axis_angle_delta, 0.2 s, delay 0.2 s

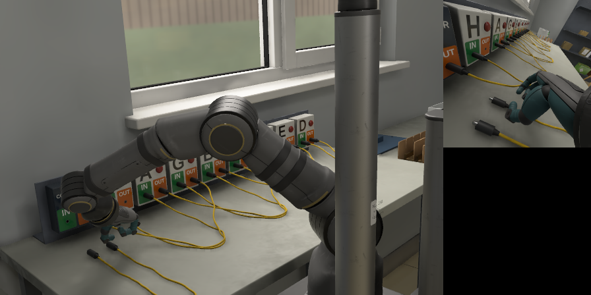R 509 189 33, 45 -5 -89, -9 -100 1, 11, tips 14 23 90, 14 56 92, 6 37 62. Base. Camera -392 691 487, 72 -65 -25, -68 -73 -6

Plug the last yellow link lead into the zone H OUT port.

position: 0.0 0.2 -0.6; rotation: 0.95 -0.02 0.32 0.2; gripper: 1.1; thumb: 0.0 0.0 0.0; index: 0.0 0.0 0.0; middle: 0.0 0.0 0.0
base: 0.0 0.0 0.0
